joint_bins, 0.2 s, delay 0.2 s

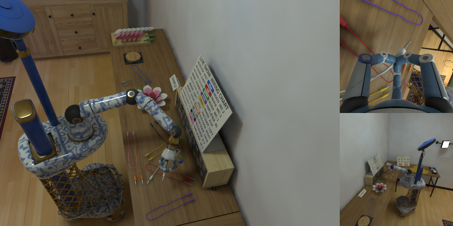R joints 9 77 -69 71 36 65 139, 389 -468 110, -44 -35 -83, -87 42 28, 1, tips 0 -9 133, 6 3 130, -7 6 133. Torso joints 582. Base. Camera -31 -1082 1430, 38 56 -74, 86 -52 5

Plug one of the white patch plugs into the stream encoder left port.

119 119 128 143 125 113 109 0 128 128 128 128 128 128 128 128 128 128 128 128 128
